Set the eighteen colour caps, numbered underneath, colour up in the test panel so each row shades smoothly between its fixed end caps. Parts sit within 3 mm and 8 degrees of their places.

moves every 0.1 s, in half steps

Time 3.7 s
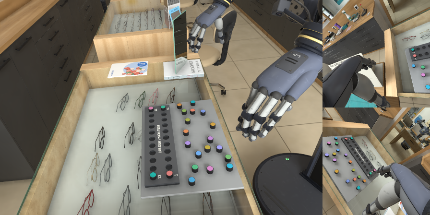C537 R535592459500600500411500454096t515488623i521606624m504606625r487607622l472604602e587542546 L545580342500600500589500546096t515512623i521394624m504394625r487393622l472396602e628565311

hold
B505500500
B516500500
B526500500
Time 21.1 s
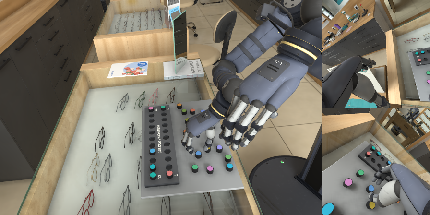C537 R518647385498600500401498485027t515526625i524568625m506568625r490540566l479540559e553626466 L536580337500600500589500546096t515512623i521394624m504394625r487393622l472396602e619565307

R500500500
R502500501
R500512500
R499524502t500505500i500497501m500495500
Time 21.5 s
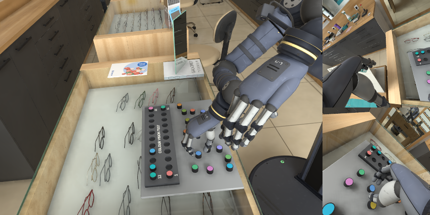C537 R518649385498600500401498485027t515526625i524568625m506568625r490540566l479540559e553626466 L536580337500600500589500546096t515512623i521394624m504394625r487393622l472396602e619565307

R499522502t500506500i500496501
R500514500t500506500i500495500m500495500
Rt500505500i500493500m500494500
Rt500505500i500493500m500495500
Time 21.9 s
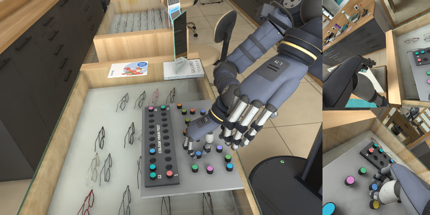C537 R518652385498600500401498485015t515532625i524562626m506562626r490540566l479540559e554627466 L536580337500600500589500546096t515512623i521394624m504394625r487393622l472396602e619565307

R500484500t500502499i499498499m500499499e491490500
R499468502t500506498i499498498m500499498r500500498l500500499
R485460506500498500500r500500497l500500498
R469462510500496500500l500500497
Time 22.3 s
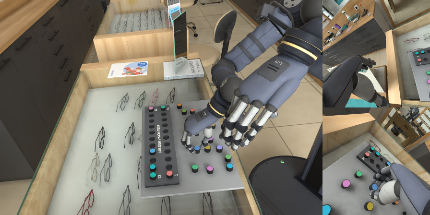C537 R516645386498600500401498484014t515532624i524562625m506562625r490540564l479540558e552625466 L536580337500600500589500546096t515512623i521394624m504394625r487393622l472396602e619565307

R442474518500494500500t501504499r500500497
R420486525500490500500
R407494529500488500500
R400498532500488500500m500498500r499501499l500501499
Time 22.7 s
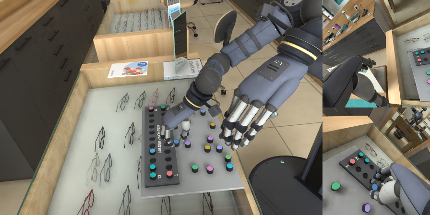C537 R501643391498600500403498478015t515532625i524562625m506562625r491540562l479540556e547619470 L536580337500600500589500546096t515512623i521394624m504394625r487393622l472396602e619565307

R405504532500490500500
R414508528499490502500
R437516520499492502500
R459520512
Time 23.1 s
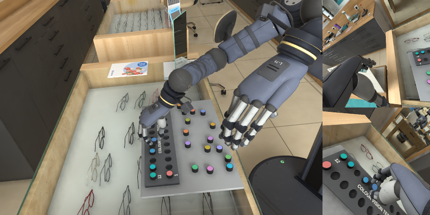C537 R481645397499600500405499470015t515532625i524562625m506562625r490541561l478541555e544615473 L536580337500600500589500546096t515512623i521394624m504394625r487393622l472396602e619565307

R481514506
hold
R502502501
Re497494505
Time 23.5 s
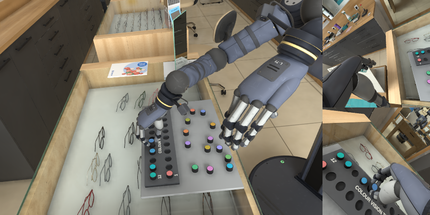C537 R480647397498600500404498470015t515532625i524562625m506562625r490541561l478541555e545615473 L536580337500600500589500546096t515512623i521394624m504394625r487393622l472396602e619565307

R500500500
hold
hold
R502506501
R502512501
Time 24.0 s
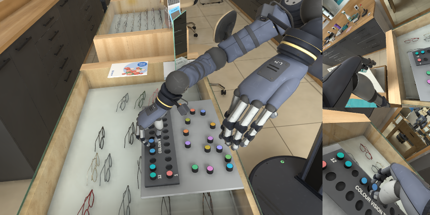C537 R480647397498600500404498470015t515532625i524562625m506562625r490541561l478541555e544615474 L536580337500600500589500546096t515512623i521394624m504394625r487393622l472396602e619565307

R502512501
R502508501i500498500
Rt500501500i500499500m500499500
R500502500t500499500i500501500m500501500
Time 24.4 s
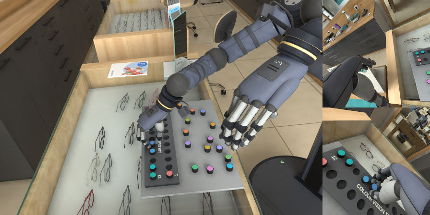C537 R480649398498600500404498470015t515532625i524563626m506562626r490541561l478541555e545615474 L536580337500600500589500546096t515512623i521394624m504394625r487393622l472396602e619565307

R500500500t500498500i500502500m500502500
R500496500t500497500i500504500m500504500
R500486500t500495500i500505500m500505500
R502478501i500503500r500500502l500500502
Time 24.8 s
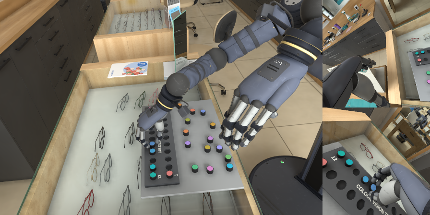C537 R480648397498600500404498470022t515529625i524566625m506566626r490541561l478541555e545615474 L536580337500600500589500546096t515512623i521394624m504394625r487393622l472396602e619565307

R511480501500498500500
R525486500r500500502
R546490500500496500500r500500502l500500501
R562492500i499500500r500500502
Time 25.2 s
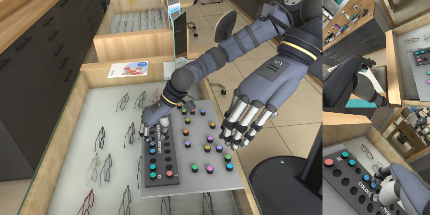C537 R485644398498600500405498469026t515526625i524568626m506568626r490541563l478541557e545616476 L536580337500600500589500546096t515512623i521394624m504394625r487393622l472396602e619565307

R575496500500496500500r500500502l500500501
R581500499501494498500
R578504499r500499501l501499501
R569506499499496497500
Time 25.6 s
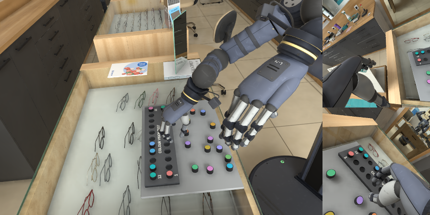C537 R502644398498600500406498466027t515526625i523568625m506568626r490541565l478540558e548620481 L536580337500600500589500546096t515512623i521394624m504394625r487393622l472396602e619565307

R551514498500496500500
R530520498500498500500l500499501
R513514501
R504506500
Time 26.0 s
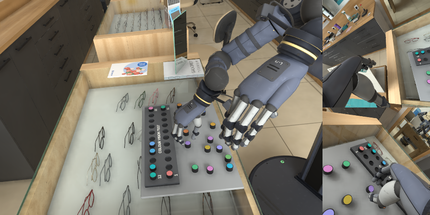C537 R510647397498600499407498464027t515526625i523568625m506568626r490540566l478539559e551623483 L536580337500600500589500546096t515512623i521394624m504394625r487393622l472396602e619565307

hold
Rl501500500
R500500500
R500510500
R500522500t500505500i500496500m500495500e502502505
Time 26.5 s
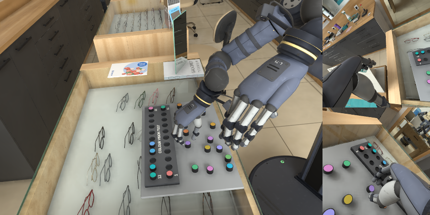C537 R510648397498600499407498464027t515526625i523568625m506568626r490540566l479539560e551624483 L536580337500600500589500546096t515512623i521394624m504394625r487393622l472396602e619565307

R500524500t500506500i500495500m500494500
R499516502t500506500i500495500m500494500
R502508501t500506500i500494500m500494500
R502500501t500501500i500494500m500497500
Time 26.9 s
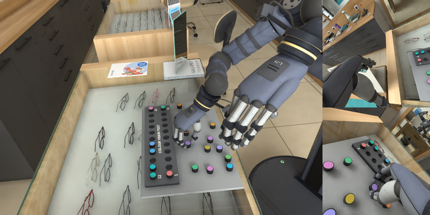C537 R510652398498600499407498464016t515531625i524563626m506562626r490540566l479539560e552624484 L536580337500600500589500546096t515512623i521394624m504394625r487393622l472396602e619565307

R502486501t500503499i500498499m500498499
R499470502t501506498m500498498r500501498l500501498
R486460508t501509498i500498499m500496499r500500497l500500497
R473460520500504500500
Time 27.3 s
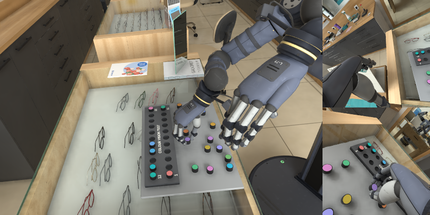C537 R509647398498600499407498464014t515532625i524562625m507561626r490540564l479539558e550622483 L536580337500600500589500546096t515512623i521394624m504394625r487393622l472396602e619565307

R453472536500506500500r500500497l500500498
R435486551500508500500
R422494560500510500500
R417498564500512500500
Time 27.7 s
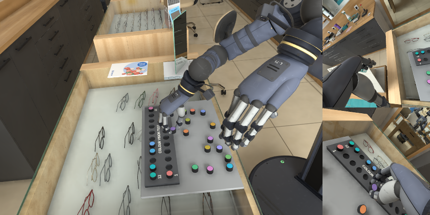C537 R496643409498600499405498470014t515532625i524562626m507561626r490540562l478540556e548618489 L536580337500600500589500546096t515512623i521394624m504394625r487393622l472396602e619565307

R420504563500512500500e494478528
R428508556500510500500
R447514542499506502500
R468520526499504502500
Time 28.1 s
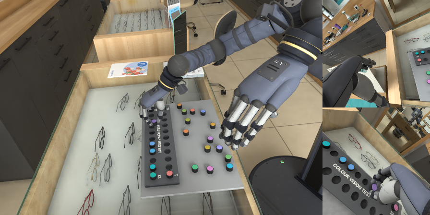C537 R480644420499600499403499477014t515532625i524562626m507561626r490540561l478540556e547615493 L536580337500600500589500546096t515512623i521394624m504394625r487393622l472396602e619565307

R484516512
hold
R502500501
hold
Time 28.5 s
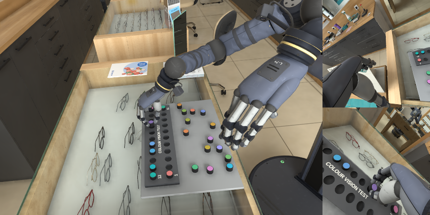C537 R478646422498600499403498478014t515532625i524562626m507561626r490540561l478540556e548615494 L536580337500600500589500546096t515512623i521394624m504394625r487393622l472396602e619565307

hold
hold
R500506500
R500512500
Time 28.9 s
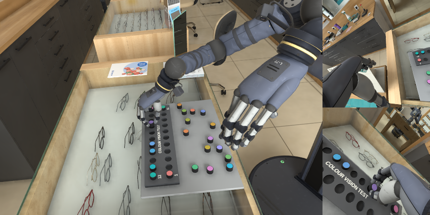C537 R478647422498600499403498478014t515532625i524562626m507561626r490540561l478540556e548615494 L536580337500600500589500546096t515512623i521394624m504394625r487393622l472396602e619565307

R500512500
R500508500t501505499i499497499m500497498r500501499l500500499
R500506500t500502500i500499500m500499500l500500499
Rt500499500i500501500m500501500r500499500l500500501
